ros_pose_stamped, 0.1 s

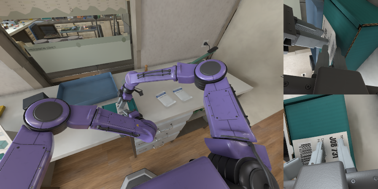R 537 -16 93, -1 47 -88, 100 1 0, 28. L 465 -38 94, 86 31 -40, -42 0 -91, 12. Base. Camera 125 -26 598, 65 -22 -73, -32 -95 0
right_pose: {position: {x: 0.5368, y: -0.0164, z: 0.0931}, orientation: {x: -0.683, y: -0.689, z: -0.171, w: 0.173}}
right_gripper: {position: 0.0279}
left_pose: {position: {x: 0.4646, y: -0.0385, z: 0.0941}, orientation: {x: -0.650, y: 0.527, z: -0.281, w: 0.470}}
left_gripper: {position: 0.0125}
base: {forward: 0.0000, left: 0.0000, turn_left: 0.000}

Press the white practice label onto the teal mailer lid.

right_pose: {position: {x: 0.5368, y: -0.0163, z: 0.0884}, orientation: {x: -0.683, y: -0.689, z: -0.171, w: 0.172}}
right_gripper: {position: 0.0282}
left_pose: {position: {x: 0.4602, y: -0.0392, z: 0.0994}, orientation: {x: -0.650, y: 0.528, z: -0.280, w: 0.470}}
left_gripper: {position: 0.0195}
base: {forward: -0.0001, left: 0.0000, turn_left: 0.000}
